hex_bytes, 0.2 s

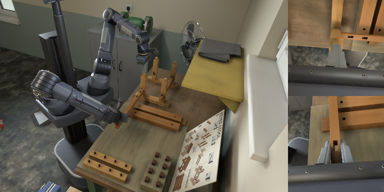R -74 836 848, 28 68 68, 93 1 -38, 20. L 39 690 1131, 10 99 -4, -37 0 -93, 0. Base. Camera 928, 3 62 78, 100 -5 0

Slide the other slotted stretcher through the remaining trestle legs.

844801845800800800FFF800800800800800800FFF800800800
